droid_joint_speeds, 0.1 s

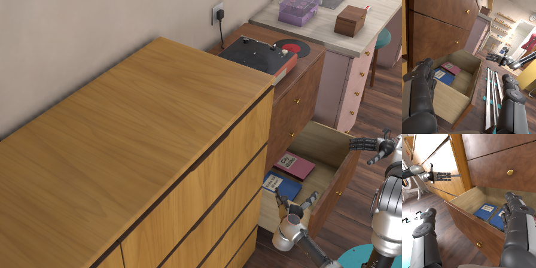R joints -38 58 -25 83 9 63 116, 308 -425 360, 66 75 -7, 73 -66 -15, 126, tips 0 -75 145, 23 74 147, 0 74 147, -23 74 147. L joints -7 14 -20 108 91 -53 30, 433 0 399, 25 -97 -7, -91 -25 33, 126, tips 0 76 145, 23 -74 147, 0 -74 147, -23 -74 147. Torso joints 455. Base. Camera 43 1276 1796, 42 -64 -65, -84 -55 0

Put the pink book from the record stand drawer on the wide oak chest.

[0.00, 0.00, 0.00, -0.01, 0.00, 0.01, 0.00, 0.00, 0.000, 0.000, 0.000, 0.000, 0.000, 0.000, 0.000, 0.000, 0.000, 0.000, 0.000, 0.000, -0.01, 0.00, 0.00, 0.01, -0.01, 0.01, 0.01, 0.00, 0.000, 0.000, 0.000, 0.000, 0.000, 0.000, 0.000, 0.000, 0.000, 0.000, 0.000, 0.000, 0.000, 0.000, 0.070, 0.01]
